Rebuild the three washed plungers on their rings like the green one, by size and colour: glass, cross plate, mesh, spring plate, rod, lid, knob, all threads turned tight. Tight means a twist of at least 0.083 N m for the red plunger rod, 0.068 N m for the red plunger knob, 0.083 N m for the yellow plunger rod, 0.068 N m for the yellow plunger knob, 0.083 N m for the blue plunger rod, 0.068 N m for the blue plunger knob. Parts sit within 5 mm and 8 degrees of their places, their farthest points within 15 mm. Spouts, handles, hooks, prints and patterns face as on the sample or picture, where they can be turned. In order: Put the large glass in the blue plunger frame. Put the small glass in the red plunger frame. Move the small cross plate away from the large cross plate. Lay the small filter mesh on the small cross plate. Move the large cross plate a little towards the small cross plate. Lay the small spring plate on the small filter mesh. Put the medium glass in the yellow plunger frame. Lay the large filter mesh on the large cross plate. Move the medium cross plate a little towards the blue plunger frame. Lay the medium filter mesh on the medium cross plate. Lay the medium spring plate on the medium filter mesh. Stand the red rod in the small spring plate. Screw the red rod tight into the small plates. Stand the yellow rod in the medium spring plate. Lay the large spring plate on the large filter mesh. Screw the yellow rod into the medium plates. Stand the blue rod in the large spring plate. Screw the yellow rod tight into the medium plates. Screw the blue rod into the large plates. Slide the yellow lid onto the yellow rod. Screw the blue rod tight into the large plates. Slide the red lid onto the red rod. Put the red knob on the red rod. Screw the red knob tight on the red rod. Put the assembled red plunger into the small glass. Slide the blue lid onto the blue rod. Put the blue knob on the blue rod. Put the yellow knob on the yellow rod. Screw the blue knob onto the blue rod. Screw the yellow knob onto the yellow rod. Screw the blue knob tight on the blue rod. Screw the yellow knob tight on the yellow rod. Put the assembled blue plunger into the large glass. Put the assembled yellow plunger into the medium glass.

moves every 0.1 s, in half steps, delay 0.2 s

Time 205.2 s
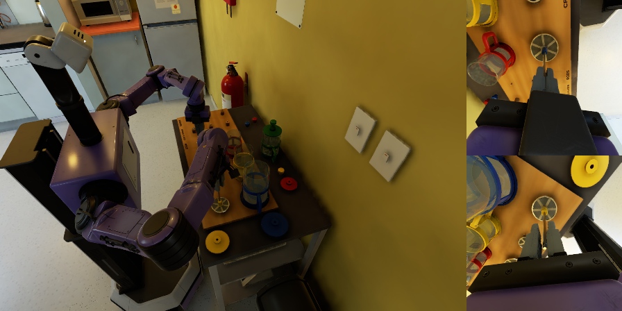C544 R480672387500600500452500412016e466605305 L459664454500600500401500517005e408629518

R500500500500360500500e499494502 L500504500498646499500e511542493
R500500500500360500500 L500504500498646499500e505524497
R500500500500360500500 L500504500498646499500e500512500
R500498500500360500500e499496502 L500504500500648500500e500506500
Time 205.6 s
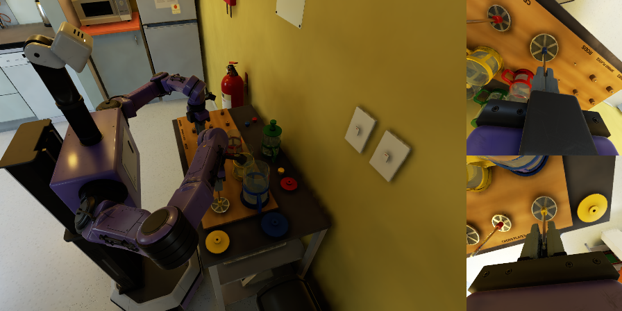C544 R480672387500600500527500404016e465604306 L459664454499600500444499583005e411636517

R502500501500362500500 L500504500500648500500e500502500
R502500501500362500500 L500504500500648500500e500504500
R502500501500362500500 L500504500500646500500e499504502
R500500500500360500500 L502504501500644500500e500504500
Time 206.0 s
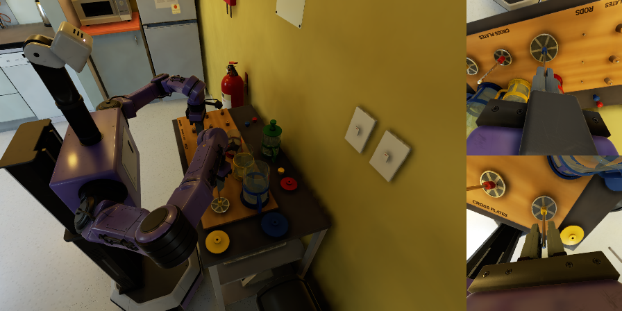C544 R480672387500600500586500449016e465603306 L459664454500600500520500598005e411637516

R500500500500360500500 L502504501500628500500
R500500500502360501500 L502504501500608500500e501506498
R500500500502360501500 L500504500500570500500
R500500500500364500500 L500504500500538500500
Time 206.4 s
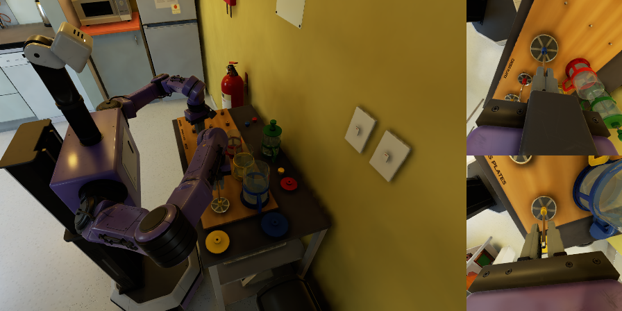C544 R480672387501600500597499523016e465603306 L459664454500600501583500556005e411638516

R500500500500378500500
R500500500500398500500
R500500500500432500500
hold
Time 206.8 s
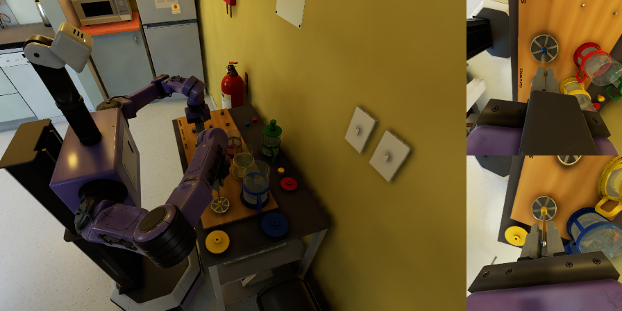C544 R480672387500600501556499583016e465603306 L459664454500600501596500528005e411638516

hold
hold
hold
R502500501500500500484 L500504500500500500510
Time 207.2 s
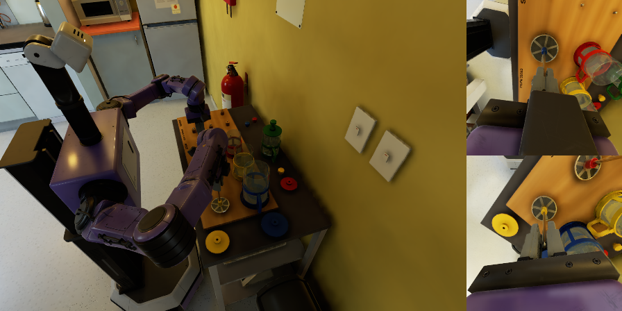C544 R480672387500600501529499596016e465602306 L459664454500600501596500528005e411638516

hold
hold
hold
R500500500500504500500 L500500500500496500500
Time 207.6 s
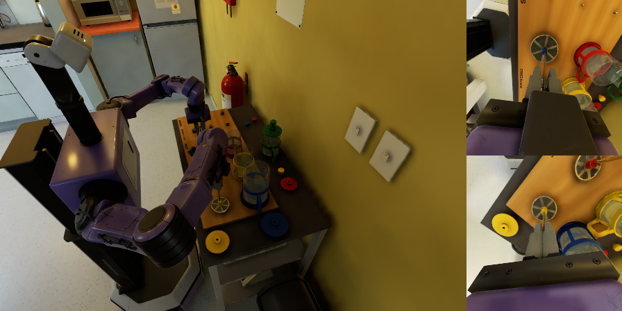C544 R480672387500600500529500596005e465602306 L459665454500600501596500528015e411639516

R500500500500526500500 L500500500500476500500
R500500500500554500500 L500500500500448500500
R500500500500588500500 L500500500500412500500
R500500500500614500500 L500500500500386500500e492464504
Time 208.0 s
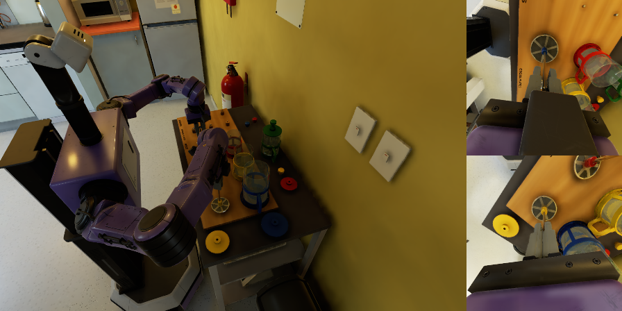C544 R480672387500600500535500594005e465602306 L459665454500600501594500533015e411638516

R500500500500630500500 L500500500500368500500
R500500500500636500500 L500500500500362500500
R500500500498638499500 L500500500500360500500
R500500500498640499500 L500498500500360500500e485456503
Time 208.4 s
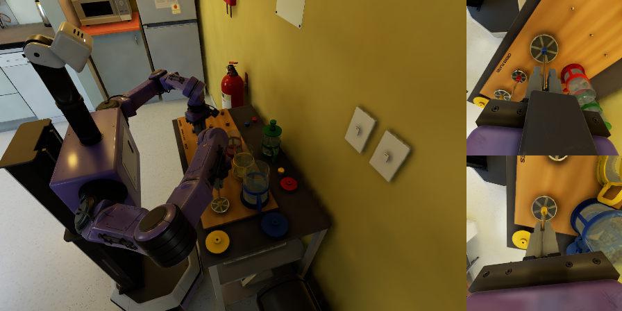C544 R480672387500600500582500557005e465603306 L459665454499600501558500581015e409633517

R500500500498640499500 L500498500498360499500
R500500500500640500500 L500500500498360499500e487466500
R502500501501640498500 L500500500500360500500
R502500501500640497500 L500500500500360500500
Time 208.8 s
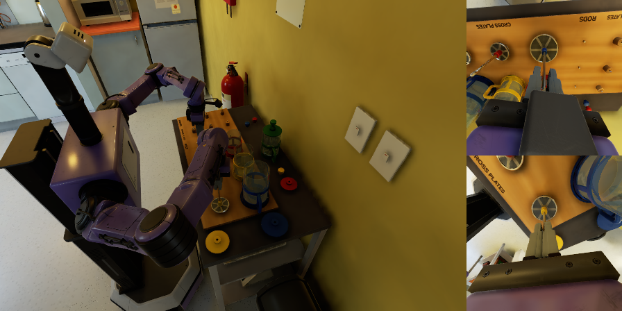C544 R480672387500600500599500485005e465603306 L459665454499600500485500599015e407626518

R503500500498640499500 L500500500500360500500e488462496
R503500500498640499500 L500500500500360500500
R503500500501640498500 L500500500500360500500
R500500500500640497500 L501500498500360500500e488460493
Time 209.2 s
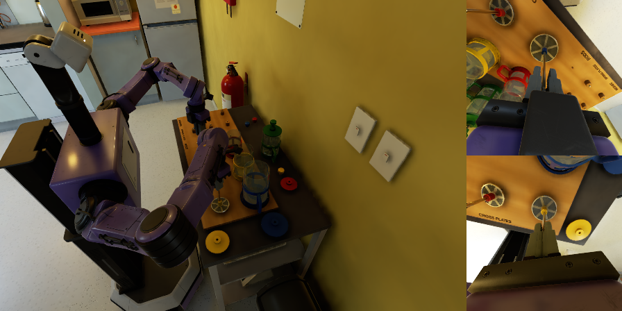C544 R480672387499600500561500420005e465603306 L459665454500600500420500561015e405619517

R500500500500640497500 L501498498500360500500
R500500500498640499500 L500500500500360500500e489466491
R502500501498640499500 L502500501500360500500
R502500501498640499500 L502500501500360500500e487464490
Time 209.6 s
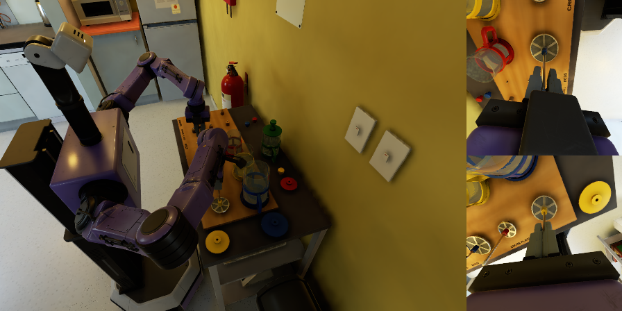C544 R480672387500600500488500401005e465604306 L459665454500600500401500488015e403613516

R500500500498638499500e505510497 L500498500500360500500
R501500498500638497500 L500498500500360500500
R501500498501640498500 L500500500500360500500e487458484
R501500498500638500500 L500500500500360500500
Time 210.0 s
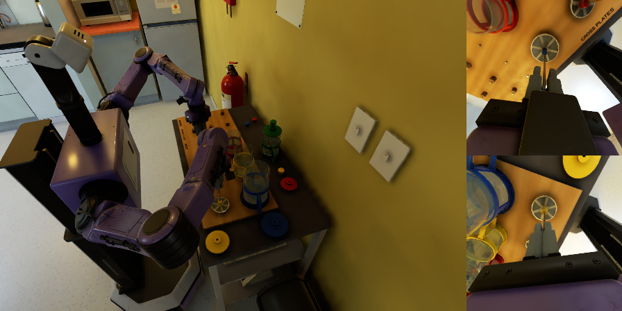C544 R480672387500600500423500437005e466605306 L459665454500600500437500422015e401607515

R501500498500624500500 L500500500500360500500e486458479
R500500500498602499500 L500500500500360500500
R500500500498566499500 L500500500500360500500e486454473
R500500500498534499511 L500498500500360500500
